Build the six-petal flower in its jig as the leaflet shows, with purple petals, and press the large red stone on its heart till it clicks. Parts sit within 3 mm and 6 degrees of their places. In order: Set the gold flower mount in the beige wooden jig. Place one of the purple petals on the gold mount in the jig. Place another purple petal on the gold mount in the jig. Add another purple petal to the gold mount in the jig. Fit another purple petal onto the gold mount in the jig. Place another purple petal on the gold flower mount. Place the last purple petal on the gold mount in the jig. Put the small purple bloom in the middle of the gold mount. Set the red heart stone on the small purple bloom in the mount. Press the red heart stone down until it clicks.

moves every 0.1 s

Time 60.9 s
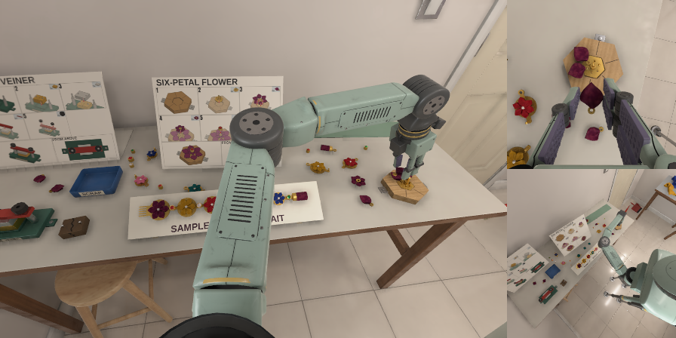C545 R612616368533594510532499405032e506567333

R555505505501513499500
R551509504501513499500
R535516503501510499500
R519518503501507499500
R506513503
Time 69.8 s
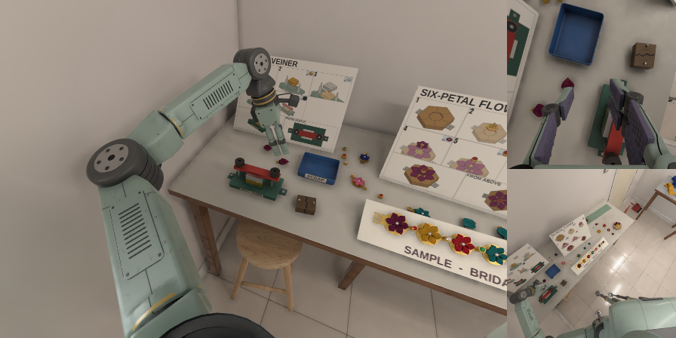C545 R522610386536593496487500401049e445575320

hold
hold
hold
R505505517
R510512532
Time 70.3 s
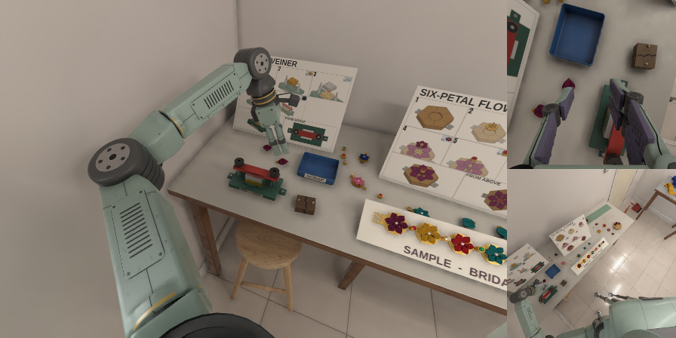C545 R522610389536593496488500401049e447575322

R512527535500501500500
R509539528
R505541517
R502532507
R500519502
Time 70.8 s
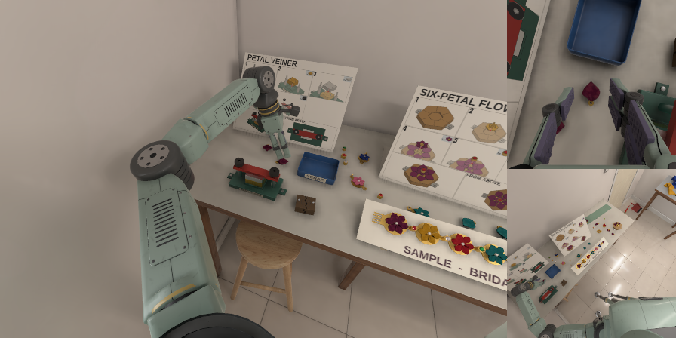C545 R526627400536593495486500401049e457581327

hold
R499501500500501500500
hold
R500500500500500500500
hold
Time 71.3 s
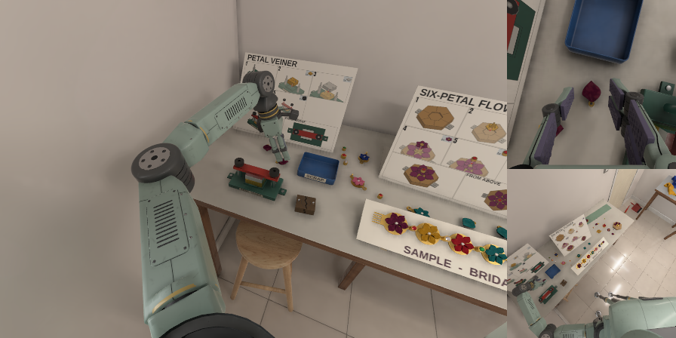C545 R526629400536593495486500401049e457582327

hold
R502508500500500500494
R503516500
R503518500
R501515499
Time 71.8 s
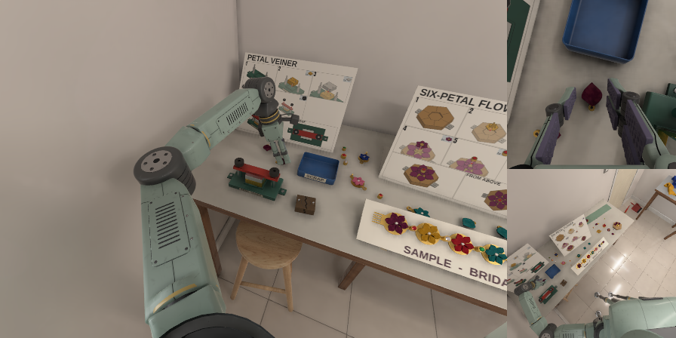C545 R527633400536593495486500401043e458585327

R500511499
R500508500
hold
R500501500
R500500500500500500487
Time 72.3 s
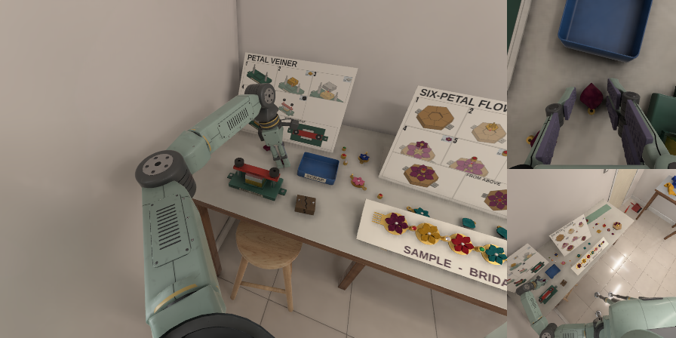C545 R527637400536593495486500401043e457587327

hold
hold
hold
hold
hold
R499482499500500500497
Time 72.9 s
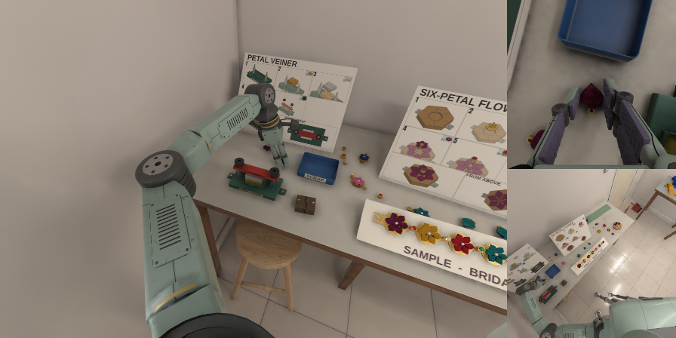C545 R527637400536593495486500401032e457587327

R499463498
R498451493501499500500
R497449486500499500500
R494451477499499500500
R492457468499499500500
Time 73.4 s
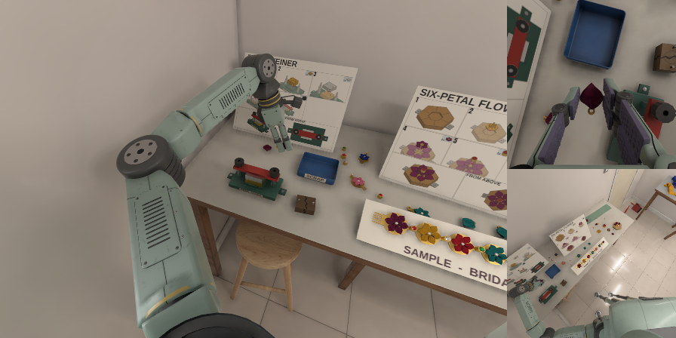C545 R525614395536593496487500401032e453575325

R489467458500499500500
R488477453500499500500
R489488455499499500500
R491494463
R495499479
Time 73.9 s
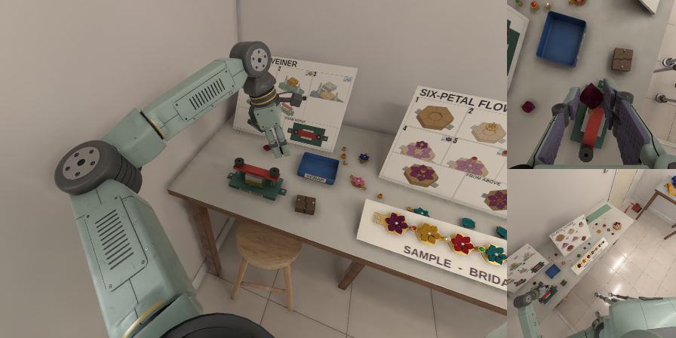C545 R520603374535593497490501401032e437571314

hold
hold
hold
hold
B500499496
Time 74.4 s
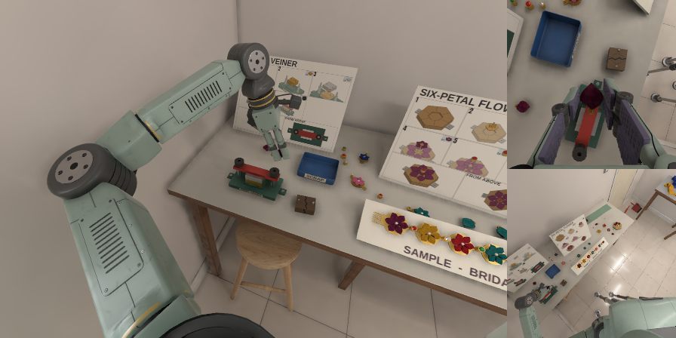C545 R520603371536593496489500401032e436571313

B502497490
B503495482
B504493474
B505491466
B507489459
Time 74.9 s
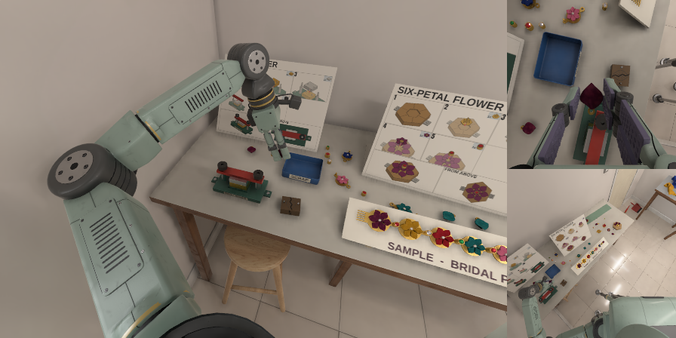C545 R520603371536593496489500401032e436572313

B508488454
R500500500 B509486447
B509485442
B509484437
B510482431
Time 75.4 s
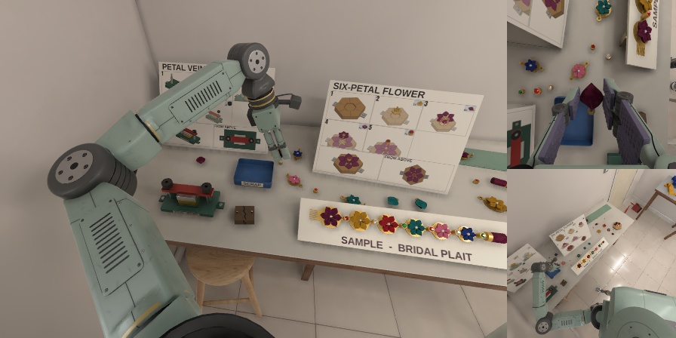C545 R520603371536593496489500401032e436571313

B511481428
B512480425
B512479421
B512478419
B512478419
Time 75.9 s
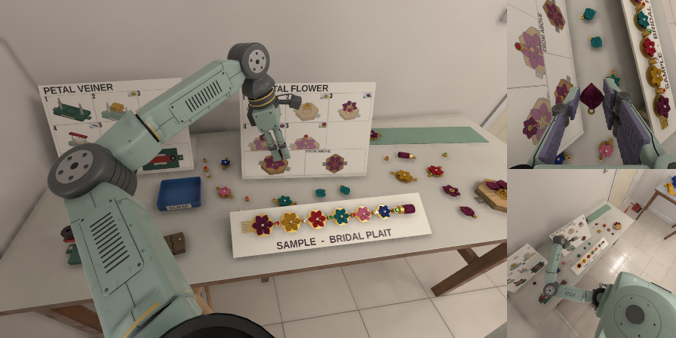C545 R520603371536593496489500401032e436571313

B513478417
B513478415
B513478416
B512478420
B512479423
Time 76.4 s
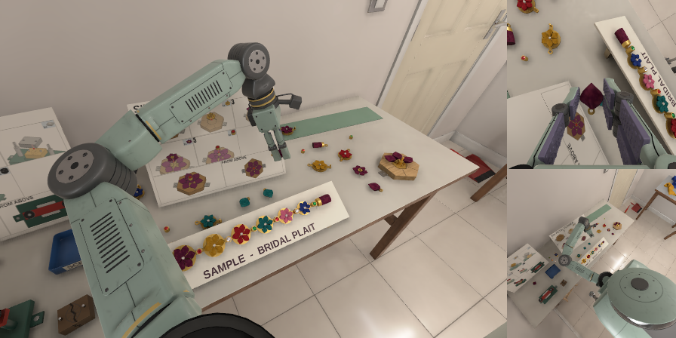C545 R520603371535593496489500401032e436571313

B511480425
B511481427
B511482431
B510483435
B509485442
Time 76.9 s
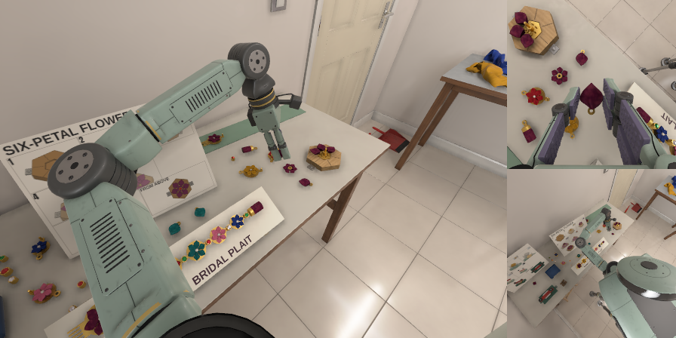C545 R520603371535593496489500401032e436571313

B508486448
B508488454
B507490460
B505492467
B504493474
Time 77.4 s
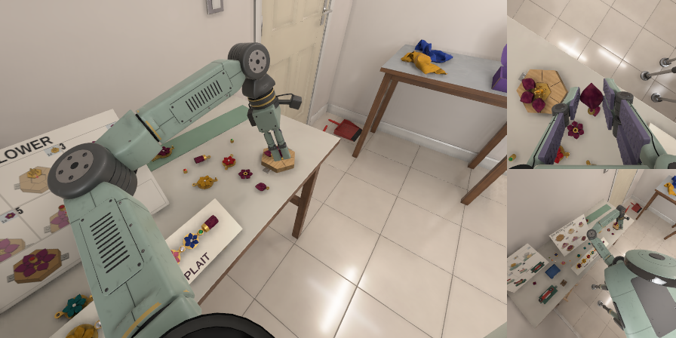C545 R520603371535593496489500401032e436571313

B503495481
B502497490
hold
hold
hold
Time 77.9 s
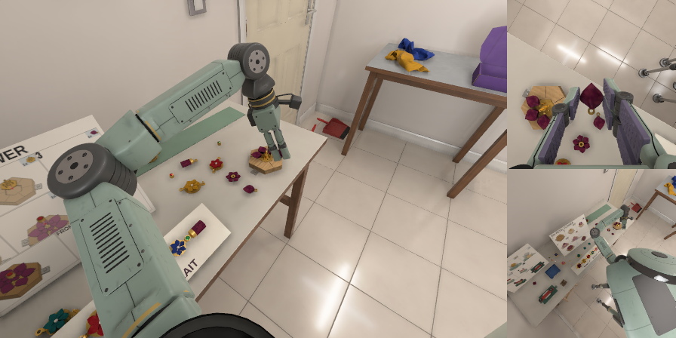C545 R520603371535593496489500401032e436571313

hold
R501501517
R501503535
R502508547500499500500
R502513549
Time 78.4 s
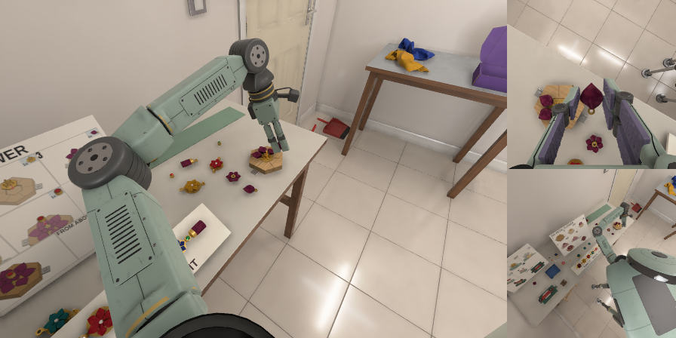C545 R520604383536593496490499401032e443571318

R501522547
R501532541501499500500
R501542530
R501545518501498501500
R500537508
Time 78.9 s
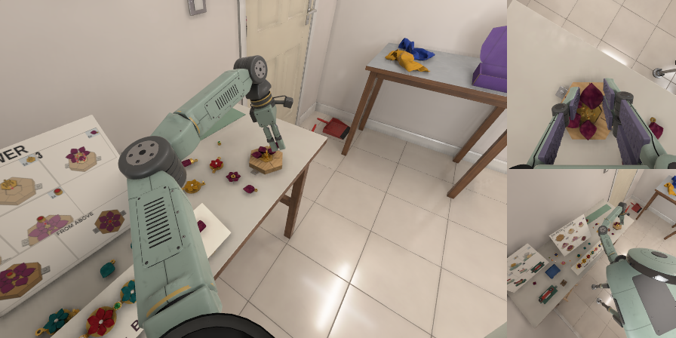C545 R521621401536593496491499400032e455578326

R499527503
R499515500501500500500
hold
R500500500
hold
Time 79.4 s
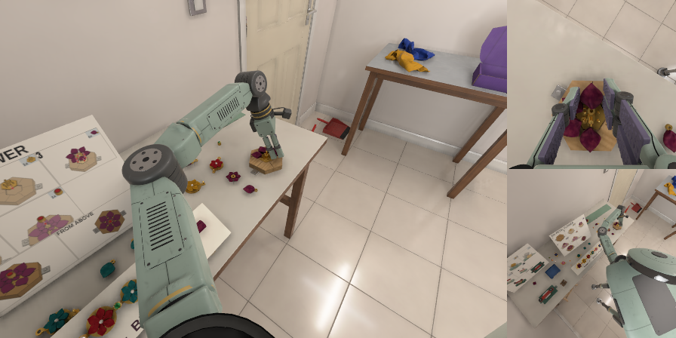C545 R520629402535593497492500400032e454582325

hold
R500501500
R500503500
R500504500
R500504500
R500503500
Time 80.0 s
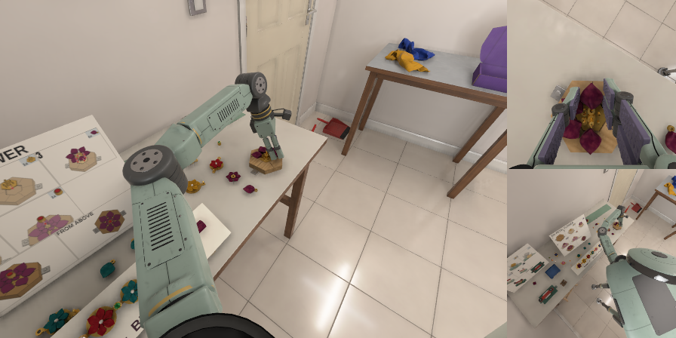C545 R520630402535593497492500400032e454583325

R500502500
R500501500
hold
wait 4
R499500499
hold
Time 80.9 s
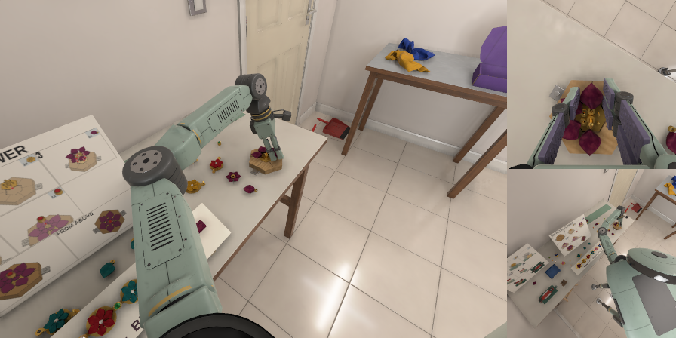C545 R520631402535593497492500400032e454583325

hold
hold
hold
R501500500500500500507
hold
R500501500
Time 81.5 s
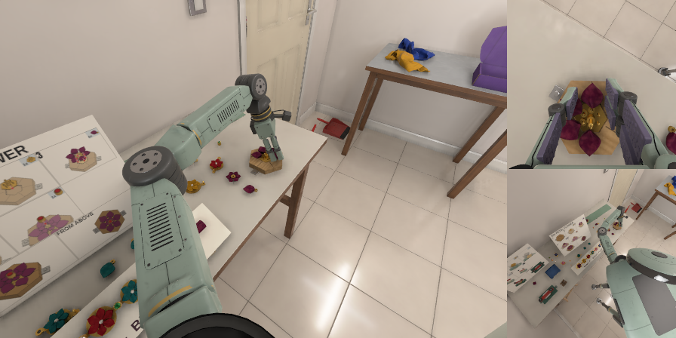C545 R520631402535593497492500400039e454583325

hold
R499498499
R497484496
R493472490500499500510
R484476475500498500500
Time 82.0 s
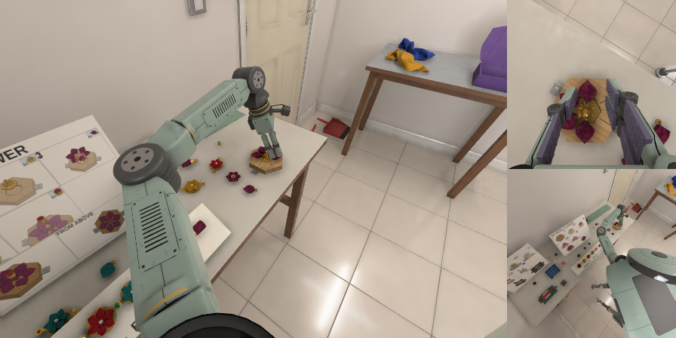C545 R518623398535594498493501400043e451580324

R474487461500497500500
R469496454499497500500
R469500453499497500500
R470505454499497500500
R472511457499497500500
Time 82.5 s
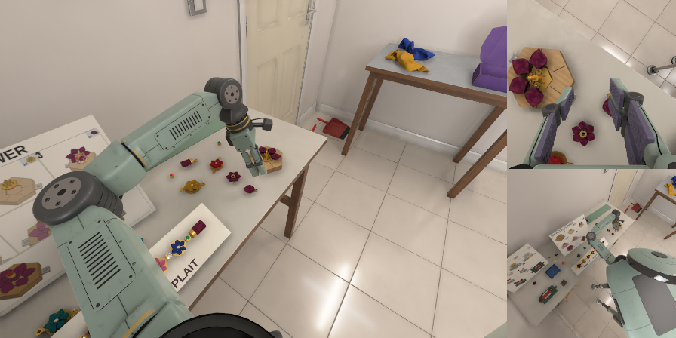C545 R503623375535594501499501400049e428581306

R480517469499498500500
R489520482499499500500
R495515492
hold
R500501499499500500500
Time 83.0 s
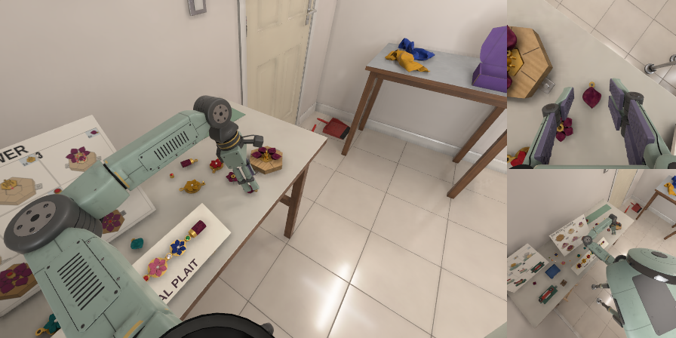C545 R498629368535594501500501400049e421586297

hold
R500502500500500500494
R499508500
R499515500499499501500
R500517500
